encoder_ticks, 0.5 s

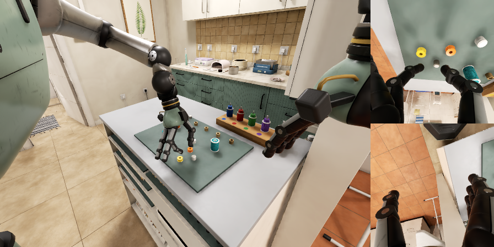R joints 122 40 -119 123 -71 16 80, 446 -190 245, 0 0 -100, 0 100 0, 126, tips 0 -75 145, 23 74 147, 0 74 147, -23 74 147. L joints 68 63 -95 124 -54 -16 -21, 405 183 60, 11 -33 -94, 95 30 1, 31, tips 0 25 145, 23 -103 129, 0 -23 147, -23 -103 129. Torso joints 864. Base. Camera 211 -253 422, 36 79 -49, 90 -44 -5
3431,2502,695,3449,1244,2226,2956,126,0,-75,145,23,74,147,0,74,147,-23,74,147,2824,2760,966,3461,1437,1860,1813,31,0,25,145,23,-103,129,0,-23,147,-23,-103,129,864,0,0,2048

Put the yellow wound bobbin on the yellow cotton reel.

3431,2502,695,3449,1244,2226,2956,126,0,-75,145,23,74,147,0,74,147,-23,74,147,2787,2771,949,3475,1468,1840,1769,31,0,26,145,23,-102,130,0,-23,147,-23,-103,129,864,0,0,2048
